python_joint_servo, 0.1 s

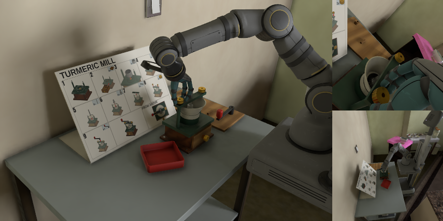R joints -15 40 40 78 -46 103 149, 429 207 181, 0 0 -100, -1 -100 0, 29, tips 14 18 105, 19 60 105, 3 59 105. Torso joints 537. Base. Camera -87 907 640, 55 -67 -50, -76 -65 5
arm.servo_j([-0.255, 0.702, 0.707, 1.364, -0.799, 1.796, 2.595])
arm.gripper.move(0.029)
arm.move_thumb(0.014, 0.018, 0.105)
arm.move_index(0.019, 0.060, 0.105)
arm.move_middle(0.003, 0.059, 0.105)
torso.move(0.537)
base.move(0.000, 0.000, 0.000)

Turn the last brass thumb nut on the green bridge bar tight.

arm.servo_j([-0.252, 0.698, 0.709, 1.372, -0.805, 1.789, 2.582])
arm.gripper.move(0.033)
arm.move_thumb(0.013, 0.017, 0.105)
arm.move_index(0.018, 0.062, 0.105)
arm.move_middle(0.003, 0.061, 0.105)
